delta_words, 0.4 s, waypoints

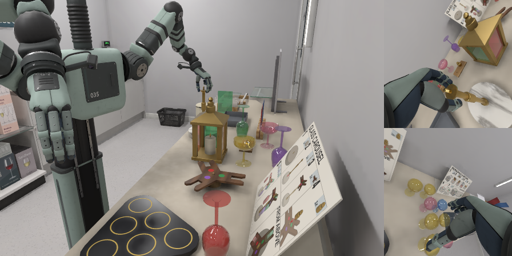R -215 164 396, -1 100 0, 46 0 -89, 81, tips 13 -10 103, 18 89 104, 3 90 105, -11 90 102. L 55 259 1323, 0 100 0, -83 0 56, 38, tips 13 -14 105, 20 -64 105, 6 -64 105, -8 -34 54. Base. Camera 513, 0 33 94, 100 1 0

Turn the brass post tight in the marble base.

R down 1 near 1 tipaway 0 L right 1 up 2 ccw 50 open 1t500501500i500501500m500500500r500500501 B500500500
